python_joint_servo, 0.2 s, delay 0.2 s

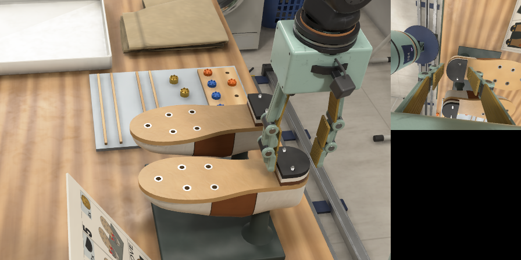R joints -11 5 132 -7 44 -73, 475 58 1066, 0 -9 -100, 100 0 0, 71. Torso joints 45. Base. Camera 818 810 1737, -17 -77 -62, -98 18 5
arm.servo_j([-0.196, 0.085, 2.307, -0.127, 0.769, -1.280])
arm.gripper.move(0.071)
torso.move(0.045)
base.move(0.000, 0.000, 0.000)

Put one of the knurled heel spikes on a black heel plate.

arm.servo_j([-0.188, 0.064, 2.293, -0.123, 0.801, -1.294])
arm.gripper.move(0.033)
